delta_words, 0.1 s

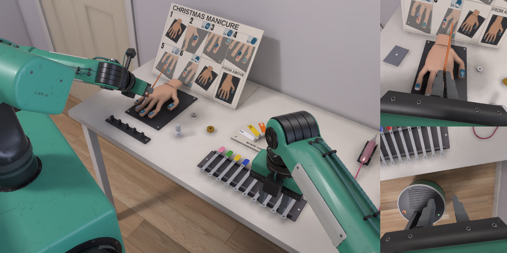R 180 609 432, 0 100 1, 81 0 -59, 36. L -146 687 965, 45 67 59, 80 0 -60, 4. Base. Camera 793, 0 67 75, 100 0 0

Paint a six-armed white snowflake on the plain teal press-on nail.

R near 1 L left 4 up 14 away 33 cw 7 tipleft 1 close 1 B500500500
